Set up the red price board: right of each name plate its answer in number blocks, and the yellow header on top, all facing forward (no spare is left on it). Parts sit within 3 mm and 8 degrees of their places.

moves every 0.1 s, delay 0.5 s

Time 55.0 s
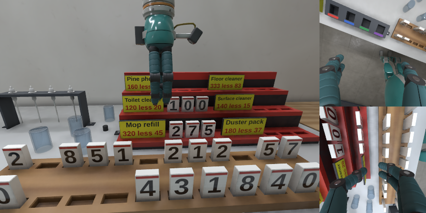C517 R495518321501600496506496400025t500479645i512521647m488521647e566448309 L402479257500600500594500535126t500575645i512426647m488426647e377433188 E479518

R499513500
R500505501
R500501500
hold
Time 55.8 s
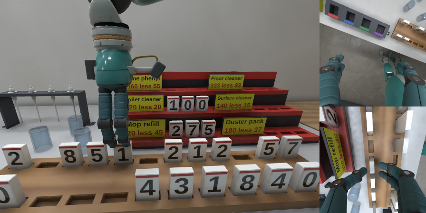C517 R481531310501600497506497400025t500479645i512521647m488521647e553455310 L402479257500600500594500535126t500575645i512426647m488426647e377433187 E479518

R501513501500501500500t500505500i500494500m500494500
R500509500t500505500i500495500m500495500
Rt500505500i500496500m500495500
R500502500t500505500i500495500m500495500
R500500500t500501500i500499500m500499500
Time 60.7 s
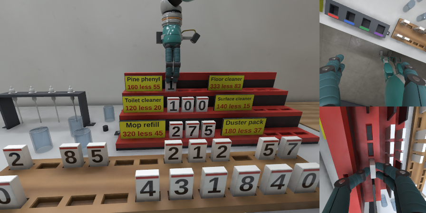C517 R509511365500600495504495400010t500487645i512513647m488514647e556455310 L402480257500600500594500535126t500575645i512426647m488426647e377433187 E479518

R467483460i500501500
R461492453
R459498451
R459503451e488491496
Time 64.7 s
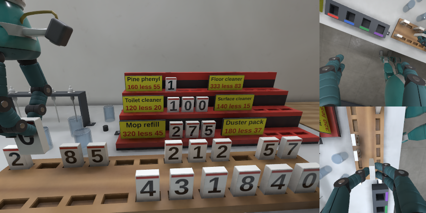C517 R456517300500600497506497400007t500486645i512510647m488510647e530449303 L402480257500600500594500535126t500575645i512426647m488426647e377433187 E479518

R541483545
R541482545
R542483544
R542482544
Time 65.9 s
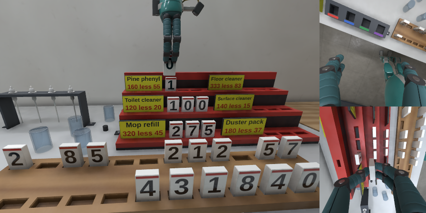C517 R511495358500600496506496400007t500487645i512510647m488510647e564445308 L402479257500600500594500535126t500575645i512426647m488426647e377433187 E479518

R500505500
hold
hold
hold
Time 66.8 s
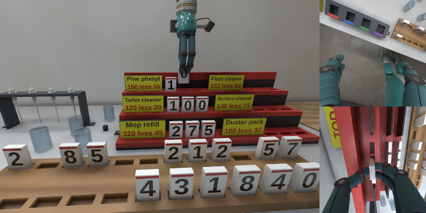C517 R519504366500600496506496400007t500487645i512510647m488511647e564450309 L402479257500600500594500535126t500575645i512426647m488426647e377433187 E479518

R500509500
R500508500
R500507500
hold
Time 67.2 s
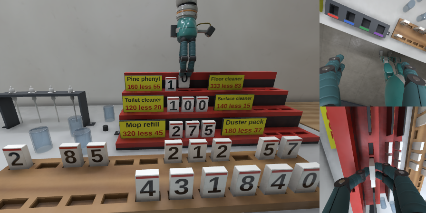C517 R520508365500600496505496400007t500487645i512510647m488511647e566452309 L402479257500600500594500535126t500575645i512426647m488426647e377433187 E479518

R501504501499500500500
R501503501
hold
Rt500509496i500492497m500492497
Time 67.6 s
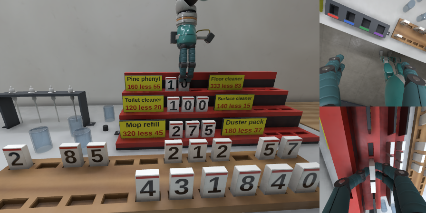C517 R520512365500600497505497400007t500487645i512511647m488511647e567454310 L402479257500600500594500535126t500575645i512426647m488426647e377433187 E479518

Rt500503499i500497499m500497499
R501504501t500499500i500501500m500501500
Rt500498500i500502500m500502500
R501503501t500496500i500503500m500503500
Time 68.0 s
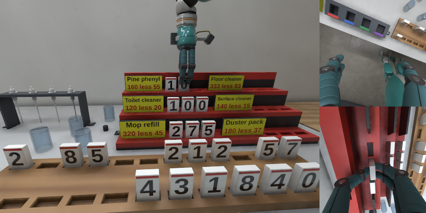C517 R520512365500600497505497400007t500487645i512511647m488511647e567454310 L402480257500600500594500535126t500575645i512426647m488426647e377433188 E479518

R501500500t500495500i500503499m500503499
R500494500t500489501i500508499m500508499
R497482497t500488501i500506500m500506500
R490474490t500490501i500504500m500504500
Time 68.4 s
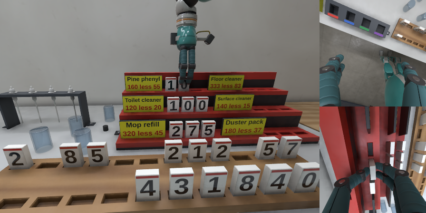C517 R520512365500600497505497400009t500487645i512513647m488513647e567454310 L402480257500600500594500535126t500575645i512426647m488426647e377433188 E479518

R477482475t500499500
R464496462t500503500e497489497
R458507456e493493499
R458513455e489497500
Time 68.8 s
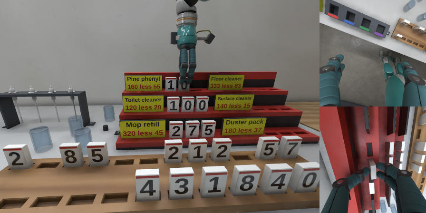C517 R520510364500600496505496400021t500480645i512518646m488518647e567452309 L402479257500600500594500535126t500575645i512426647m488426647e377433187 E479518

R459516455t500501500
R459515455
R459518455
R459520456499500500500
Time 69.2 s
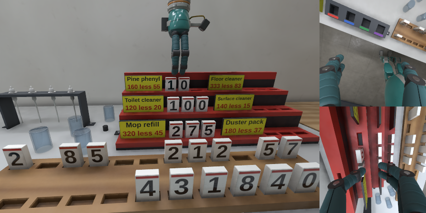C517 R508505352500600496505496400027t500477646i512520647m488520647e566447308 L402479257500600500594500535126t500575645i512426647m488426647e377433187 E479518

R461523458
R464526460
R471530467
R479531476
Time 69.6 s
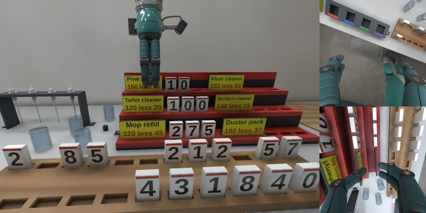C517 R490512333500600496505496400025t500478646i512521647m488521647e557448309 L402479257500600500594500535126t500575645i512426647m488426647e377433187 E479518

R489527487
R496520495
R499512499
R500505500
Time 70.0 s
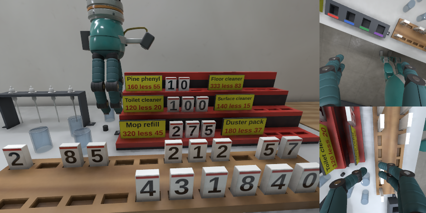C517 R473522315501600496505496400025t500478646i512521647m488521647e544453308 L402479257500600500594500535126t500575645i512426647m488426647e377433187 E479518

hold
hold
hold
R500505499t500505500i500495500m500495500
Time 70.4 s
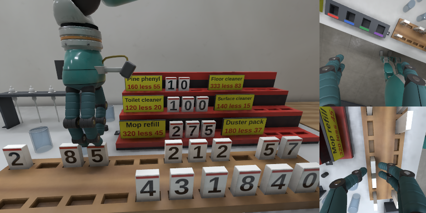C517 R469533310501600496505496400025t500478646i512521647m488521647e541458308 L402479257500600500594500535126t500575645i512426647m488426647e377433187 E479518

R501509499501499500500
R501508499t500505500i500495500m500495500
R500505499t500505500i500495500m500494500
R500504500t500505500i500495500m500495500
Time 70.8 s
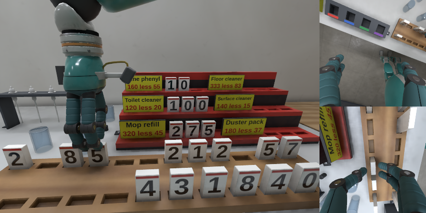C517 R469533310501600496505496400025t500478646i512521647m488521647e541458308 L402479257500600500594500535126t500575645i512426647m488426647e377433187 E479518

Rt500505500i500495500m500494500
R500500500t500501500i500498500m500499500
R500498500t500505498i500497498m500496498
R500489500t500510496i500493497m500492497
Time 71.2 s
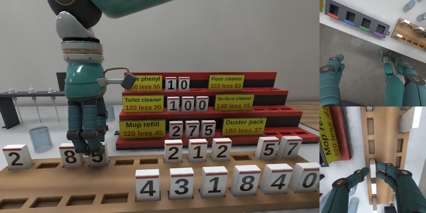C517 R469536310501600496506496400013t500484646i512515647m488515647e541459308 L402479257500600500594500535126t500575645i512426647m488426647e377433187 E479518

R501477501t500514494i500490496m500490496
R505463506t500513494m500490496e509477498
R512454512t500513494i500490496m500489496
R521454521
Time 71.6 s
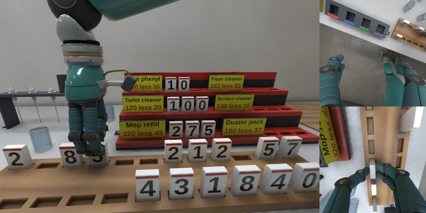C517 R469537310501600496506496400009t500486646i512513647m488512647e540459308 L402479257500600500594500535126t500575645i512426647m488426647e377433187 E479518

R530460528
R535466534500501500500
R538471537
R540476538
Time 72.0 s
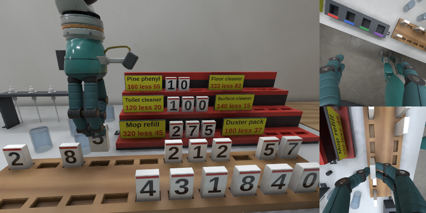C517 R472522312500600497506497400007t500488645i512512646m488512647e544451308 L402479257500600500594500535126t500575645i512426647m488426647e377433187 E479518

R541479539
R542483540
R543485540
R543485541
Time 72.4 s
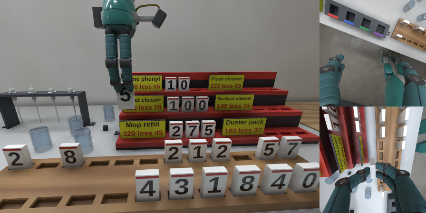C517 R486506326500600497505497400007t500488645i512512646m488512647e558445308 L402479257500600500594500535126t500575645i512426647m488426647e377433187 E479518

R543486540
R543490540
R541496538
R533508531
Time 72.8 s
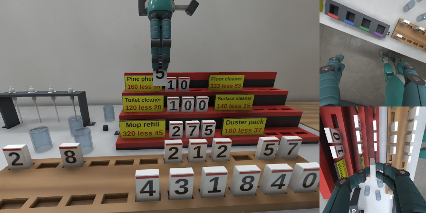C517 R505498343500600496505496400007t500488645i512512646m488512647e569444307 L402479257500600500594500535126t500575645i512426647m488426647e377433187 E479518

R524519523
R513523512
R504519504
R500511500
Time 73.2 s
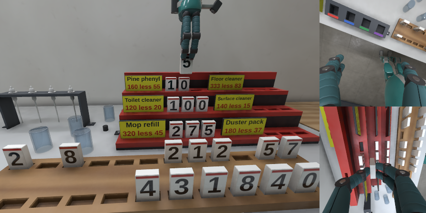C517 R523494360500600496505496400007t500488645i512512646m488512647e572445307 L402479257500600500594500535126t500575645i512426647m488426647e377433187 E479518

R500504500
R500501500
hold
hold
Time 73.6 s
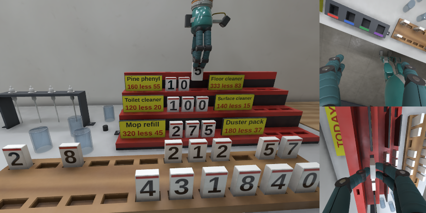C517 R530502366500600496505496400007t500488645i512512646m488512647e573450308 L402479257500600500594500535126t500575645i512426647m488426647e377433187 E479518

hold
R500505500499499501500
R501510499499498501500e502501500
R501512499
R500509500
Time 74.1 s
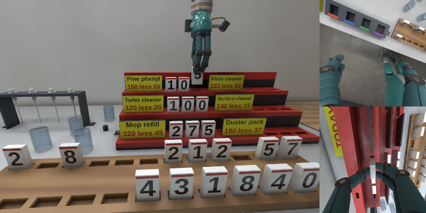C517 R530503366500600497505497400007t500488645i512512646m488512647e573450308 L402479257500600500594500535126t500575645i512426647m488426647e377433187 E479518

R500509500
R500508500
R500508500
R500507500
R500504500
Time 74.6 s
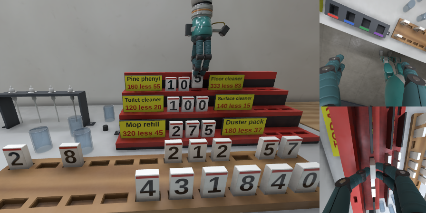C517 R530507366499600496507496400007t500488645i512512646m488512647e574451308 L402479257500600500594500535126t500575645i512426647m488426647e377433187 E479518

hold
hold
R500501500t500506498i500495499m500494498
R500502500t500499500i500499500m500499500
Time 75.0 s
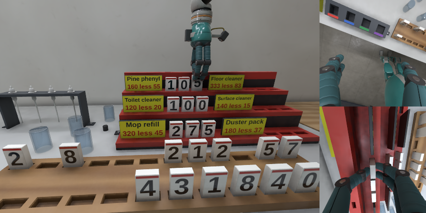C517 R530511366499600496507496400007t500488645i512512646m488512647e575453308 L402479257500600500594500535126t500575645i512426647m488426647e377433187 E479518

Rt500498500i500501500m500501500
R500501500t500497500i500502500m500503500
R500497499t500496500i500504500m500504500
R500492498t500492500i500508499m500508499
R499483495t500492500i500506499m500506499
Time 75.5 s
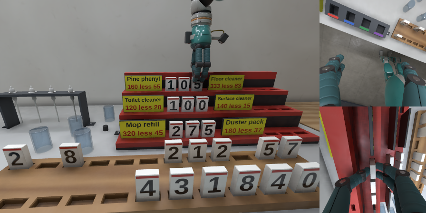C517 R530511366499600496507496400008t500488646i512513647m488512647e575453308 L402479257500600500594500535126t500575645i512426647m488426647e377433187 E479518

R497478487t500495500i500503500
R493486469t500499500
R490500453
R489510446
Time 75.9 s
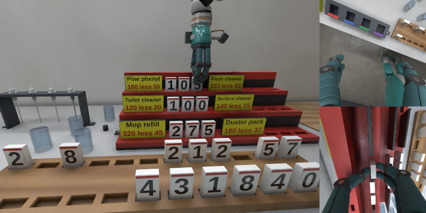C517 R531510366499600496507496400015t500484645i512516647m488516647e575452308 L402479257500600500594500535126t500575645i512426647m488426647e377433187 E479518

R489515444
R488519445500501500500
R488522446e511498495
R489527449
